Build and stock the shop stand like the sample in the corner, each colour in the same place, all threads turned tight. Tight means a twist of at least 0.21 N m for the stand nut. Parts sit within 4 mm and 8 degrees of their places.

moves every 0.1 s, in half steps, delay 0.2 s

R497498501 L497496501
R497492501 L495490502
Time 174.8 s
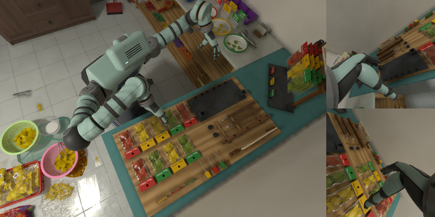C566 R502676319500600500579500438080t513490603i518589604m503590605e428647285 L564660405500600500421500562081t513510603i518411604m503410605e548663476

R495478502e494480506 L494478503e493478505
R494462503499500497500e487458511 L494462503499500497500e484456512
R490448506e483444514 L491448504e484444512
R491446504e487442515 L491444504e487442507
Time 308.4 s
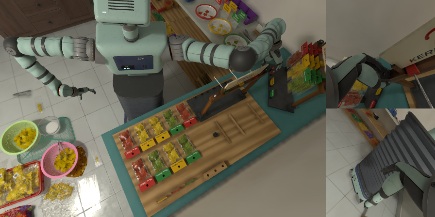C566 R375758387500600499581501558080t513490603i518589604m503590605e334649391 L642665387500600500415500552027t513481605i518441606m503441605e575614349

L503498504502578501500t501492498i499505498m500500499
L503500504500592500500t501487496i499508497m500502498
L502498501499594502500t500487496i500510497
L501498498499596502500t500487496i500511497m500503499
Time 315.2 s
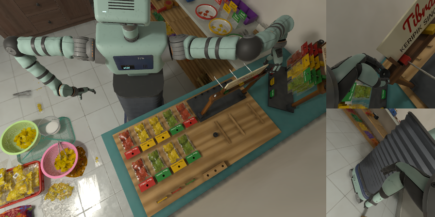C566 R375758387500600499581501558080t513490603i518589604m503590605e334649391 L642665387500600500481500598022t513477604i518441605m503444605e586609370

L500496500500598500500t500491497i499508498m500503499
L500496500500560500500t500497500i500503500m500501500
L499498502500512500500t500501500i500499500m500499500
L498498503500456500500t500501500i500498500m500498500
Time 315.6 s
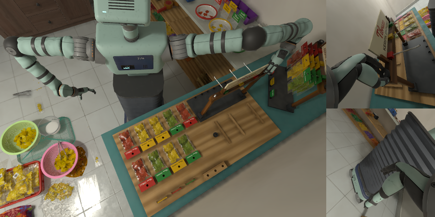C566 R375758387500600499581501558080t513490603i518589604m503590605e334649391 L643665386500600501554500584022t513477604i518441605m503445605e592612380

L498498503500412500500t500501500i500498500m500497500
L498496503498394499500t500502500i500497500m500497500
L498496503500392500500t500502500m500497500
L498496503500392500500t500502500
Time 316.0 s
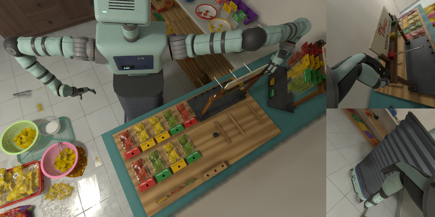C566 R375758387500600499581501558080t513490603i518589604m503590605e334649391 L643666386500600500505500600027t513480604i518439606m503442605e587609372

L498496503500394500500t500502500i500501500
L498496503500394500500i500501500m500499500
L498498503500402500500t500497500i500504500m500502501
L498498503500440500500t500495500i500506500m500504501
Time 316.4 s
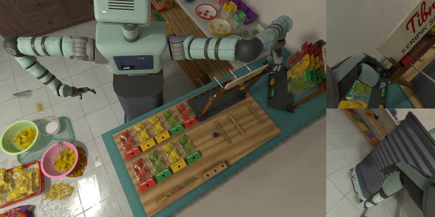C566 R375758387500600499581501558080t513490603i518589604m503590605e334649391 L642665387500600500437500578030t513481604i518438606m503440605e578611356

L499498502502486501500i500506500
L503498504502536501500t500499500i500502500m501500500
L503498504500576500500t501494499i500504499m501501499
L503498504498594499500t501489497i500507497m500502498
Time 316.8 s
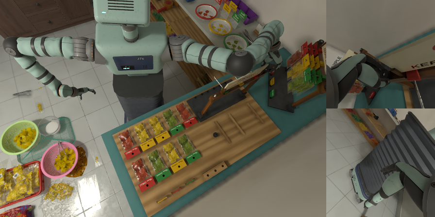C566 R375758387500600499581501558080t513490603i518589604m503590605e334649391 L642665387500600500420499560024t513479605i518442606m503443606e576613352

L502498501500596500500t500487496i500509497m500503498
L501498498500596500500t500487496i499510497m500504499
L501498498498590499500i499511498
L499496502498564499500t500488497
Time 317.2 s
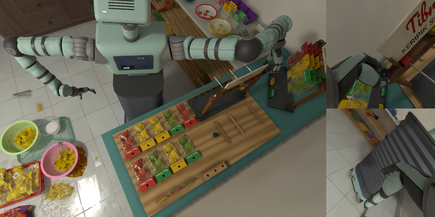C566 R375758387500600499581501558080t513490603i518589604m503590605e334649391 L642665386500600501480499598022t514477604i518442605m503444604e585609367

L499496502500538500500
L499496502500522500500
L499498502500514500500
L499498502500508500500
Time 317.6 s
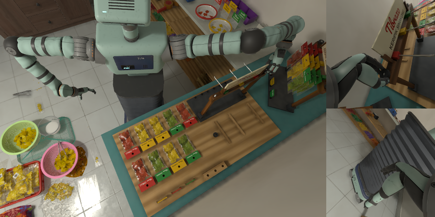C566 R375758387500600499581501558080t513490603i518589604m503590605e334649391 L643665386500600500514500599022t513478604i518442606m503445605e588610374

hold
hold
Lt500493499i500505499m500501500
L501498503500492500500t501500500i500501500m500501500
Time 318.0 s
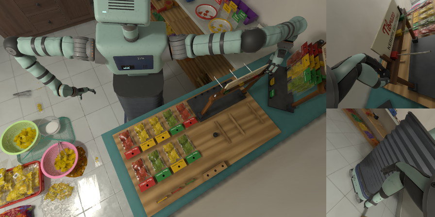C566 R375758387500600499581501558080t513490603i518589604m503590605e334649391 L642665386500600500519500598022t513478604i518442606m503445605e589610374

L500498504500452500500t500501500i500499500m500499500
L500498504500412500500t500501500i500498500m500498500
L498496503500396500500t500502500i500497500m500497500
L496496503500394500500t500503500i500497500m500496500
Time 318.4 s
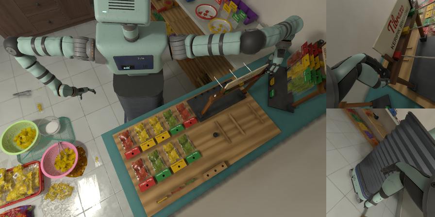C566 R375758387500600499581501558080t513490603i518589604m503590605e334649391 L643666387500600500484500599025t513479604i518440606m503444605e586609368

L496496503500394500500
L498498503500400500500t500497500i500505499m500502500
L498498503500438500500t500497500i500504499m500501500
L498498503500488500500t500492499i500506499m500502500
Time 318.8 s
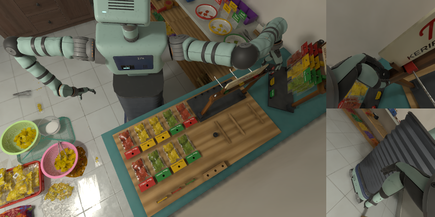C566 R375758387500600499581501558080t513490603i518589604m503590605e334649391 L642665387500600500418500557029t513481604i518439606m503441605e576613351

L503498504500544500500t499500500i500501500m500503501
L505498503500588500500t500496499i500503499m500501500
L503498502500606500500t501492498i500506498m500502499
L502498501500608500500t501487497i499509498m500502499
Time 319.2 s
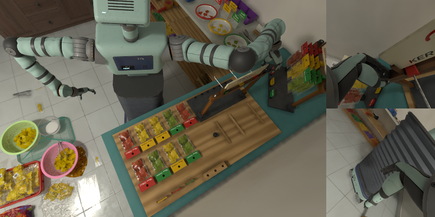C566 R375758387500600499581501558080t513490603i518589604m503590605e334649391 L642665387500600500443500582024t513479604i518442605m503444605e579611357

L501498498500608500500m500502499
L501496498498608499500i499509498
L498496499498606499500t500488497i500510498m500502499
L500498500500598500500t500491498i500508499
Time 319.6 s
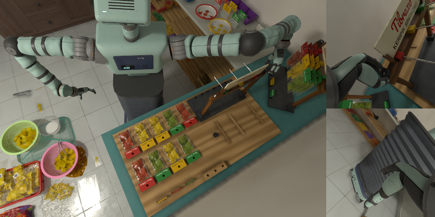C566 R375758387500600499581501558080t513490603i518589604m503590605e334649391 L643666386500600500513500599021t513477604i517442605m503445604e588610373

L499496502500560500500t500497500i500503500m500501500
L499496502500512500500t500501500i500499500m500499500
L499498502500456500500t500501500i500499500m500498501
L498498503500412500500t500502499i500498499m500497500
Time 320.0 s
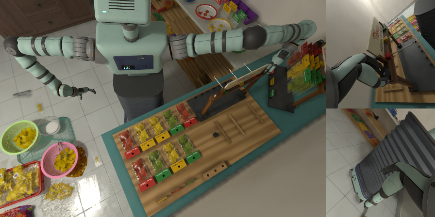C566 R375758387500600499581501558080t513490603i518589604m503590605e334649391 L643666386500600500555500584023t513478605i517441606m503445604e592612380

L498496503500394500500t500502500i500497500m500497500
L498496503500392500500t501502500
L498496503501394498500
L498496503501394498500t500501500i500501500m500498500
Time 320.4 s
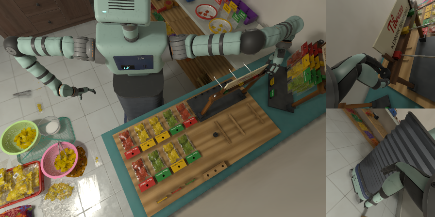C566 R375758387500600499581501558080t513490603i518589604m503590605e334649391 L643666387500600500474500597029t513481604i518438605m503441604e586609368

L498496503500394500500t500502500
L496498503500400500500t499497500i500503500m500502501
L498498503500438500500t500495500i500506500m500504501
L500498504500488500500
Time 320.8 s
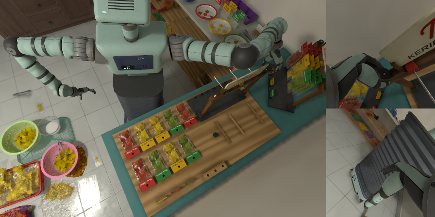C566 R375758387500600499581501558080t513490603i518589604m503590605e334649391 L642666387500600500415500552028t513480604i518440605m503441605e576613351

L503498504500544500500t500501500i500501500m501500500
L503498502500588500500t500495499i500503499m500500499
L503498502500606500500t500490498i500507498m500502499
L502500501500608500500t500486497i500509498m500503499
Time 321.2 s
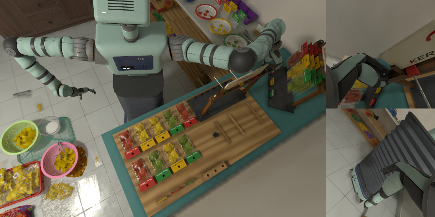C566 R375758387500600499581501558080t513490603i518589604m503590605e334649391 L642665387500600500435500576025t513480604i518441606m504443605e579611357

L501498498499608502500m500503499
L501498498499608502500t500487496i500511497m500504499
L500498500498608499500
L500498500498600499500t500490497i499508498m500503499
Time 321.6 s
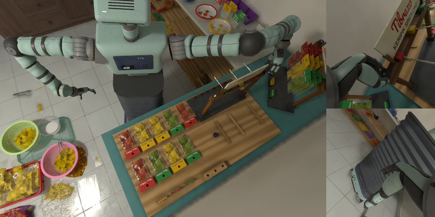C566 R375758387500600499581501558080t513490603i518589604m503590605e334649391 L643666386500600501523500597022t513477604i518442605m503445605e588610373

L500498500500560500500t500497500i499502500m501500500
L499498502500510500500t500501500i500499500m500498500
L499498502500454500500t500501500i500498500m500498500
L498498503500412500500t500502500i500498500m500497500
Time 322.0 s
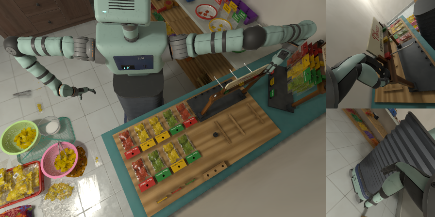C566 R375758387500600499581501558080t513490603i518589604m503590605e334649391 L643666386500600500555500584023t513478604i518441606m504444605e592612380

L498496503500396500500t500502500i500497500m500497500
L498494503500392500500t500503500m500497500
L498496503501392498500
L498498503501394498500
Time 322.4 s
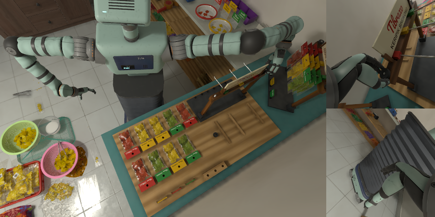C566 R375758387500600499581501558080t513490603i518589604m503590605e334649391 L643666387499600500484500599029t512481604i518438606m504441605e586609368

L498496503500394500500i500501500m500499500e452514423
L498496503500402500500t500497500i500504500m500502501
L498498503500438500500t500495500i500506500m500504501
L498498503500486500500i500506499
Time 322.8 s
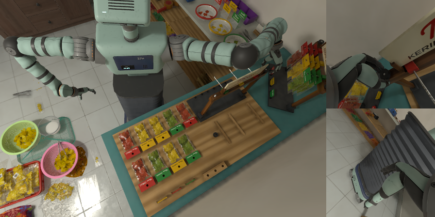C566 R375758387500600499581501558080t513490603i518589604m503590605e334649391 L642666387500600500418500557030t513482604i518438606m503440605e576613352

L501498503500544500500t501500500i500501500m500501500
L503498502500588500500t501495499i500504499m500500499
L505498503500606500500t500490497i499507498m500502498
L502500501500610500500t500486497i499509498m500503499
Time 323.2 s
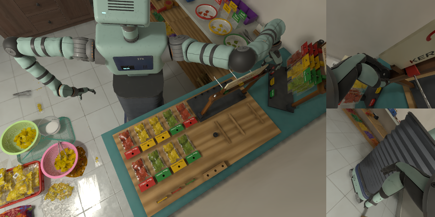C566 R375758387500600499581501558080t513490603i518589604m503590605e334649391 L642665387500600500434500575025t514480605i518441606m504443605e579610357

L501498498500608500500m500503499
L501498498500608500500i500510498
L500498500499608502500t499488497m500503499
L499498502499598502500t499491497i500508498
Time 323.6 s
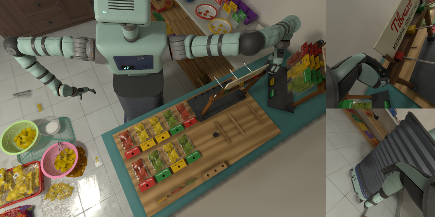C566 R375758387500600499581501558080t513490603i518589604m503590605e334649391 L643666386500600501523499597022t514478604i518442605m503444604e588609373

L501498503498560499500t500497499i500502499m500501500
L500498500498512499500t501501500i499499500m500499500
L497498501500456500500t501501500i499498500m500498500
L498498503500412500500t500502500i500498500m500497500
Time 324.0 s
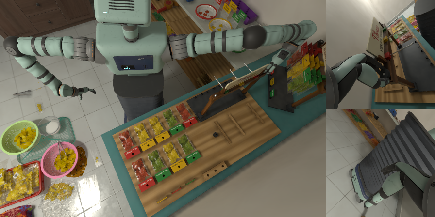C566 R375758387500600499581501558080t513490603i518589604m503590605e334649391 L643666386500600500555500583024t513479604i518441605m503444605e592612381

L500496504500394500500t500503500i500497500m500497500
L498496503500392500500m500497500
L498496503501392498500i500499500
L498496503502394501500
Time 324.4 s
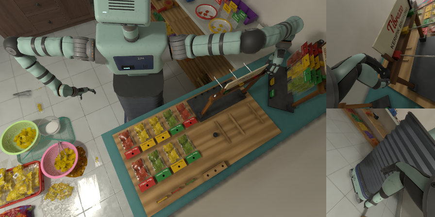C566 R375758387500600499581501558080t513490603i518589604m503590605e334649391 L643666386500600500484500599029t513481604i517438605m503441604e586609369

L498496503502394501500t500501500
L498498503500402500500t500498500i500503500m500501501
L498498503500440500500t500496500i500505500m500504501
L498498503500486500500i500505500
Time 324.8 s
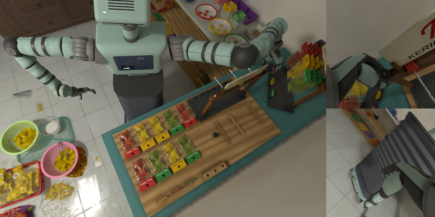C566 R375758387500600499581501558080t513490603i518589604m503590605e334649391 L642666387500600500418500557030t513482604i517438605m503440605e576613352

L501498503500536500500t500496500i500505500m500505500
L503498502500576500500t500499500i500502500m500501500
L503498502500594500500t500494499i500505499m500501499
L502498501500596500500t500488497i500508498m500502499
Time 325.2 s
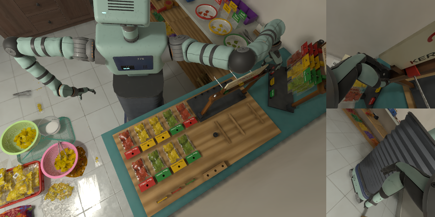C566 R375758387500600499581501558080t513490603i518589604m503590605e334649391 L642666387500600500438500578024t514480605i517442606m503444606e578611356

L502498501500596500500t500487496i500509497m500503498
L500498500498590499500t500486496i500510497m500504498
L500498500498564499500t500487497m500504499
L499498502500538500500
